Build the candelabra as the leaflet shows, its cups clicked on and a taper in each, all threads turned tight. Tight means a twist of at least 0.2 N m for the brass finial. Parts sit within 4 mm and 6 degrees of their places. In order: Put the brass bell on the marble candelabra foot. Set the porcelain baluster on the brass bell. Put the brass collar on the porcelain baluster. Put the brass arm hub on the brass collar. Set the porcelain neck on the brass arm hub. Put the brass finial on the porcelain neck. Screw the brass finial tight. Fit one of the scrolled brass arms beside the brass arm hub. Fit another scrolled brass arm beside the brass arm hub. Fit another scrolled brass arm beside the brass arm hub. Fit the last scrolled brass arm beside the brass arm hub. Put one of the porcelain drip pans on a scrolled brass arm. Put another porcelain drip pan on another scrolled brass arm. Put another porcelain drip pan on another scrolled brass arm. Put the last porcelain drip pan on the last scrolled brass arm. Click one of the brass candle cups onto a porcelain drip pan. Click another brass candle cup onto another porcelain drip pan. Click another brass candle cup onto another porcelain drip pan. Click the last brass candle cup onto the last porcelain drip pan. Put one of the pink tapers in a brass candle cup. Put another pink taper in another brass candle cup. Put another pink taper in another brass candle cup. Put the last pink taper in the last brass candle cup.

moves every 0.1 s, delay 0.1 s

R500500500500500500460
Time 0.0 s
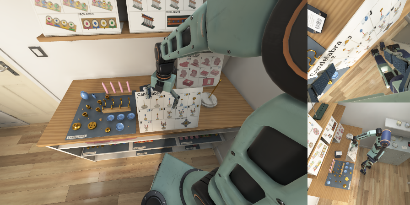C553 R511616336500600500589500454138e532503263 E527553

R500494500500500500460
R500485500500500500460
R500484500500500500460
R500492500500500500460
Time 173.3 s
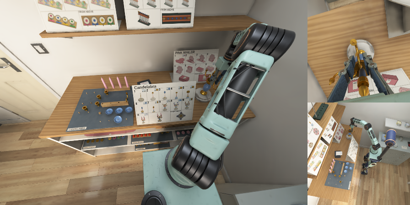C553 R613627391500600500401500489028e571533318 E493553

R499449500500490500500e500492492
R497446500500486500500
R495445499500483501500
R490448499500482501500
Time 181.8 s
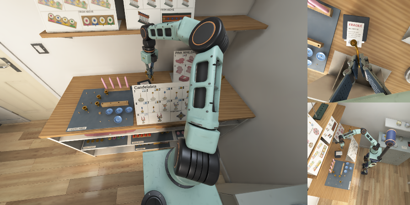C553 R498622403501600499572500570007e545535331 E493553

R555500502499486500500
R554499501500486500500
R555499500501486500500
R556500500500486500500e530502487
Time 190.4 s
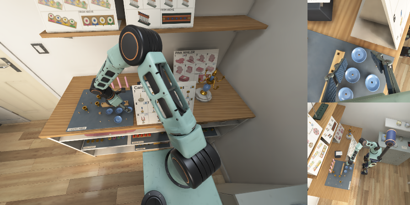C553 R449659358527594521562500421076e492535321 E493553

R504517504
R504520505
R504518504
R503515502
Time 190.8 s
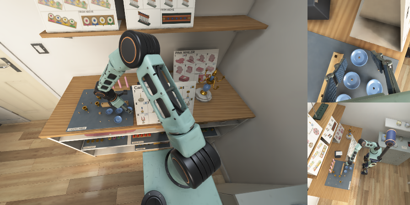C553 R451666359527594521562500421076e491538323 E493553

R503513502
R502508501
R500502501500500500500
hold
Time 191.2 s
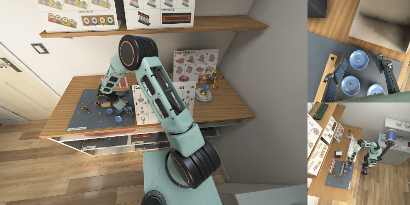C553 R452670360527594521562500421076e490541325 E493553

R500500500500500500468
hold
hold
hold
hold
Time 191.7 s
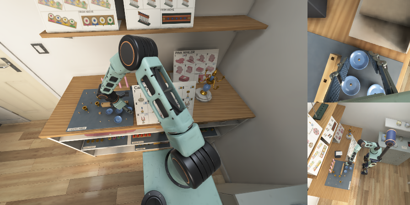C553 R452670360527594521562500421055e490541325 E493553

hold
hold
hold
R500491500
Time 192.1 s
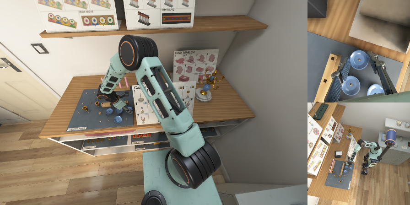C553 R452670360527594521562500421054e490541325 E493553

R499482498
R497472490498498503500e516481495
R495466480495496506500
R494463470492494509500
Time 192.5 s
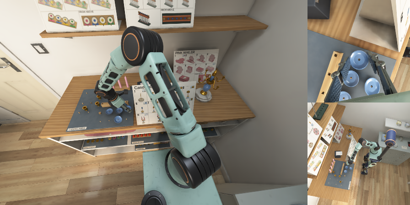C553 R451661357523595520564501423054e493536323 E493553

R495463463489493510500
R502463461488492511500
R511462464488492511500
R523464471488492510500e553475482
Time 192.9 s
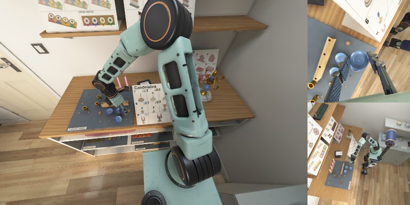C553 R451645341506600508572501430054e509521315 E493553

R534468479489493508500e553480480
R543473489492495505500e548482475
R550478497495496503500e541484473
R553485504496497502500
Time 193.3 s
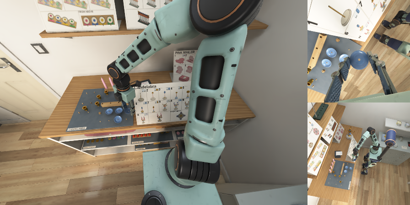C553 R466631334494600496578502437054e530510304 E493553

R554489509
R554491512499499499500
R553492513
R553492513500499499500e514495478
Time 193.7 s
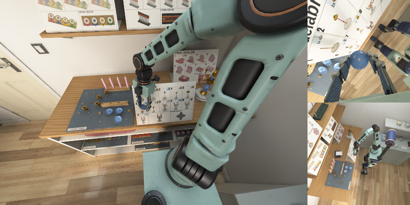C553 R489627338493600494579502439054e542505292 E493553

R555492513501499499500e513497480
R554492513
R553492513
R553493514500499498500
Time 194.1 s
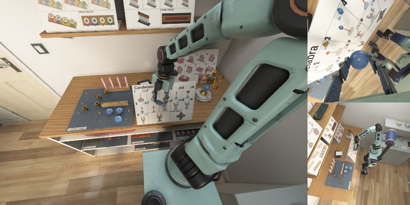C553 R513623343493600494580503440054e548503282 E493553

R554493514501499498500e513502493
R553492513e516503494
R553492512501499499500
R553493513
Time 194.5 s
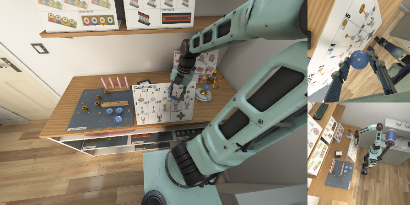C553 R536619349493600495581503441054e554504278 E493553

R553493514
R553492514e524509502
R552492513501499499500e524510502
R552493512e523510502
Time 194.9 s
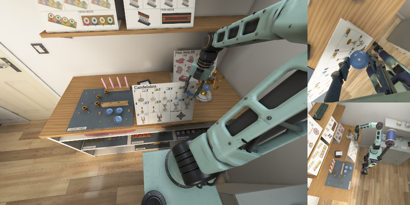C553 R560616355493600496581503442054e563507278 E493553

R552493513e523512504
R553493514501499499500e524514505
R553493514501499498500e523515506
R552494516502500498500e522515508
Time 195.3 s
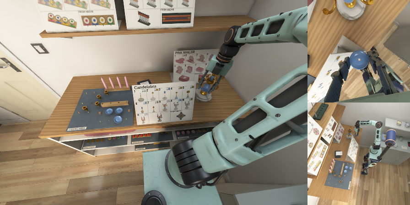C553 R583613360494600497582503443054e574513280 E493553

R550494520503500498500e520516511
R548495524504500497500e519518513
R546496528505500496500e517519515
R544497531506501495500e515519517
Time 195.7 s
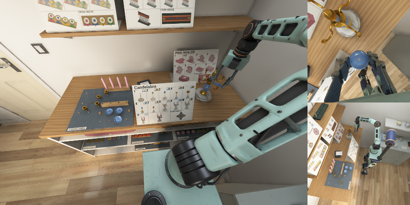C553 R605610370496600501582504443054e584521285 E493553

R542497535507501494500
R540499539509501494500
R536500542510501493500
R534500545511501492500
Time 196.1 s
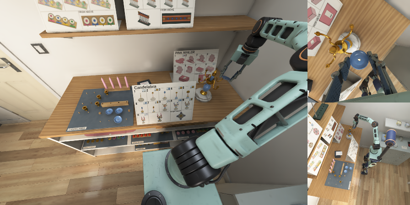C553 R624609385504599512582504443054e590530294 E493553

R529500545511502492500
R523500540510502493500
R515501530508501495500
R507500516505500497500
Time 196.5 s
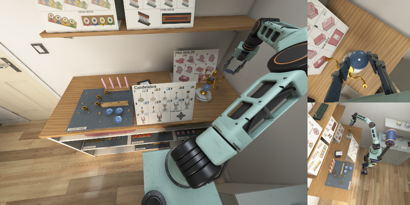C553 R635610402513596524581504441054e592539304 E493553

R501499506
hold
hold
R500512501e505505498
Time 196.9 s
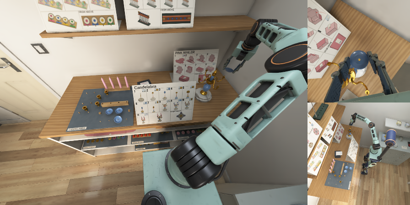C553 R637610405515595527581504442054e592540305 E493553

R499523501
R499525501
R499518500501500500500
R499513499
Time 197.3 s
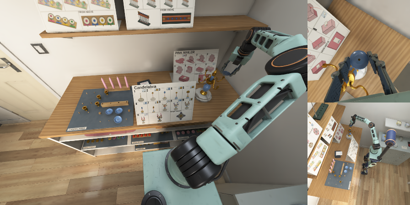C553 R636618405515595527581504442054e594542305 E493553

R500510499
R500506500
hold
hold
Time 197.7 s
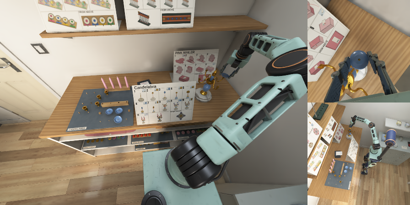C553 R636622405515595528581504442054e595543304 E493553

R499503500
R499506500
R500506500
R500504500500500500516
hold
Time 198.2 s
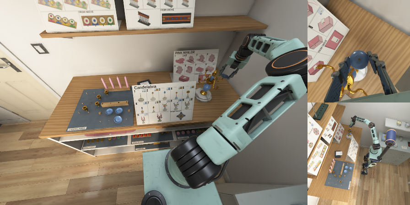C553 R636624405515595528581504442054e595543304 E493553

hold
hold
hold
hold
R498486496500500500506
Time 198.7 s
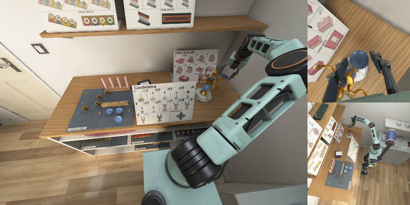C553 R636624405515595528581504442070e595543305 E493553

R496472489498500501500
R495463478494500504500
R494464469490499508500e498495496
R486467465488498509500e499495497
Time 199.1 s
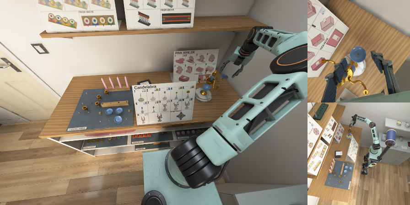C553 R635614400513596524581504441076e593539302 E493553

R476471464487497509500
R462480471490495506500
R452489479494493503500
R448494483497492501500
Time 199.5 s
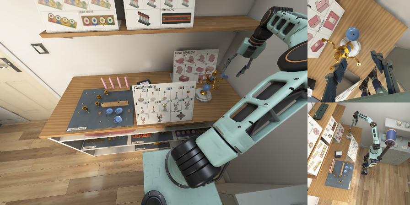C553 R624602386501600509583504445076e590533298 E493553

R446496485498492501500e484476481
R446497487498492501500e484480483
R446498488499492501500e482480486
R445497487499492501500e480481486
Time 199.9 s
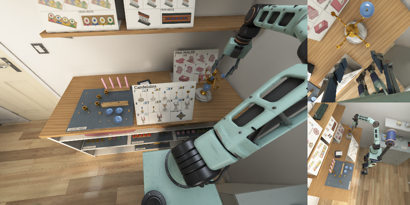C553 R601600379500600506589503455076e583521290 E493553

R445497487499493501500e480483488
R448497487499493501500
R447497488499492501500
R447497487499492501500
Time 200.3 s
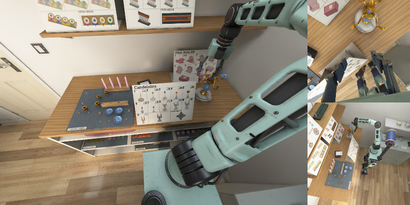C553 R577599374499600505594503465076e573513284 E493553

R447497487499492501500e481489493
R447497487499493501500e482491494
R446497487499493501500e480491495
R446497488499492500500e479492496
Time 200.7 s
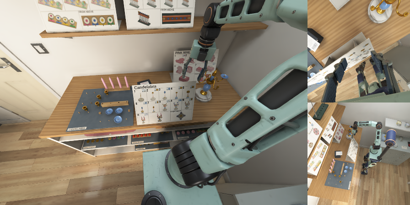C553 R554597368498600504597502476076e563507280 E493553

R447497488499492500500e481493498
R447498487499492501500e482494498
R447498487499492501500e483495500
R446497487499492501500e485497502
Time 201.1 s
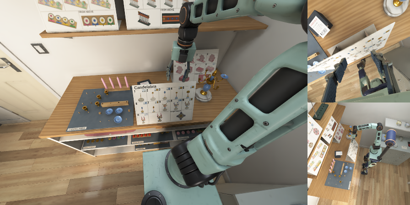C553 R530596363499600503599502488076e553504279 E493553

R447497487499493501500e488499504
R446497487499493500500e489500508
R446498487499492500500e490501511
R446499488500492501500e492502515
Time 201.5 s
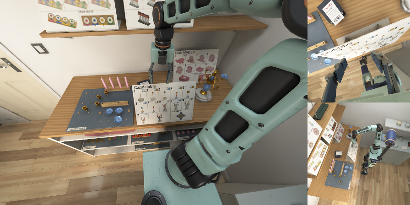C553 R506595357499600501600501499076e547503281 E493553

R448501489500492501500e493504519
R448505489501491501500e491506523
R446510490502490501500e489507525
R447515492503490501500e486508526
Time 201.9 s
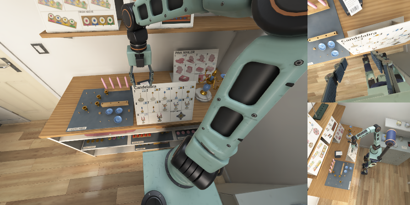C553 R483596352499600501599501513076e543505289 E493553

R449519494504489502500e484510527
R453525496506488502500e484510525
R456532497507487503500
R461538500508487504500
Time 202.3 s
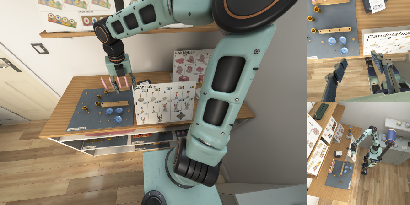C553 R461604349498600507596500529076e535509302 E493553

R465542502509487505500
R471545505509487505500
R476549507510487506500e484514518
R482551509510488507500e485513516
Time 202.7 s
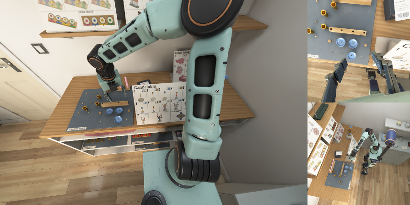C553 R445623349491598518588500548076e526515311 E493553

R486552509510488507500e481512513
R489552510510488508500e477512510
R491550510509489508500e470511504
R495542507507491507500e473511504
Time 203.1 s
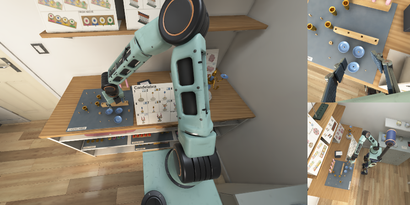C553 R438646354477593529578500563076e517521318 E493553

R497530504505493505500
R500515503
hold
R501500501
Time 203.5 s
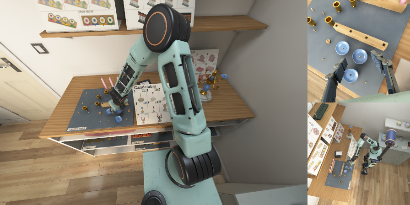C553 R436659355468589533571500570076e509526321 E493553

R501500500
hold
R500502500
R498509502
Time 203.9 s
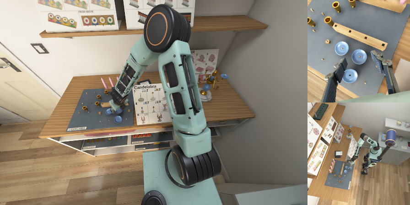C553 R436659356467589533571500570076e510526322 E493553

R496517504
R495520504500500501500
R495518504501500501500
R497514503
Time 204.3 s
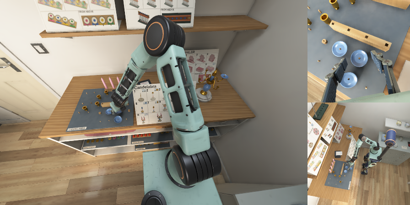C553 R435666357467588533571500570076e509532327 E493553

R497512503
R498507502
hold
hold
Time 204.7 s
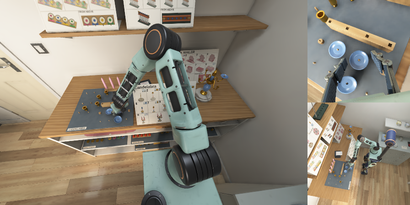C553 R433671358467588534571500570076e508538331 E493553

R500500500500500500468
R500500500
hold
hold
hold
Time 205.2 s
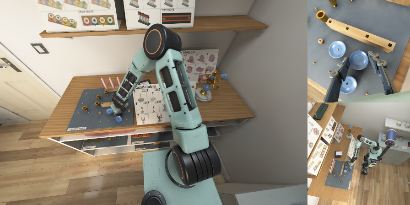C553 R433671358467588534571500570054e508538331 E493553

hold
hold
hold
R500492500
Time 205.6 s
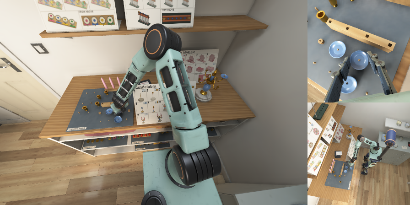C553 R433671358467588533571500570053e508538331 E493553

R500482501e498481485
R500469503500501500500
R500459506500503499500
R500453510500506499500e505469469
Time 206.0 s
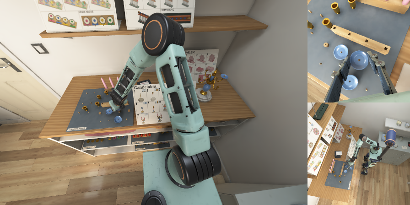C553 R434661359467588534572500569053e508531325 E493553

R500449513500508500500e516476478
R504450516499508500500
R507449518499508500500
R512451518499509499500
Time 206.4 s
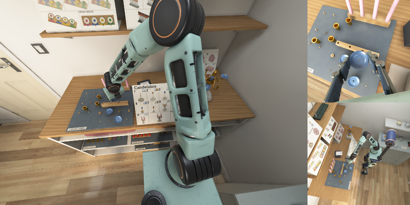C553 R435638365472588537579500561053e513519314 E493553

R517455519500510499500
R524457522500511500500
R531461524500511500500
R536468524500510499500e520492489
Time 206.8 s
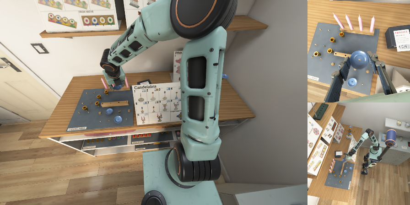C553 R443619374478589541588500548053e523513307 E493553

R540474525500511499500
R544481524499510500500
R546486523500509500500
R548492522500509499500
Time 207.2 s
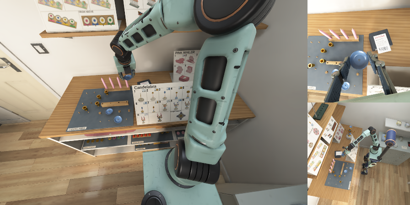C553 R461608384484589543594500534053e531509302 E493553

R550496522500509499500
R550498521500508499500e515499496
R551499520500508499500e516500498
R551501519500508499500e515501498
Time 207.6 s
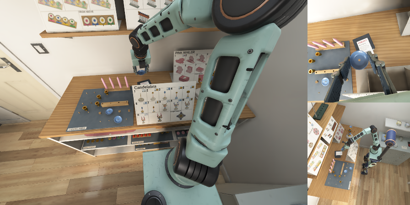C553 R484606393491589544598499522053e538508299 E493553

R551501519500508499500
R551501518500508500500
R552502518500508500500
R553502517500509499500
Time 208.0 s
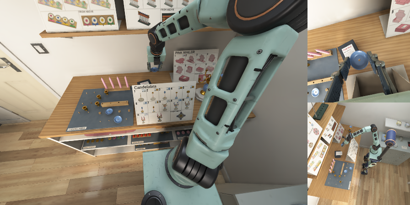C553 R506607401496589545600499510053e544508298 E493553

R551502516500508499500
R551502516500508499500e517506505
R553502516500508500500
R553503515500508500500
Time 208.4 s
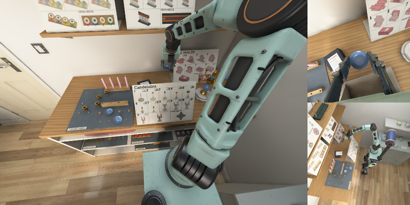C553 R529608408502590544600499498053e551511300 E493553

R552503514500508499500
R552502514500508499500
R553503514500508499500
R552503513501508499500e519512507
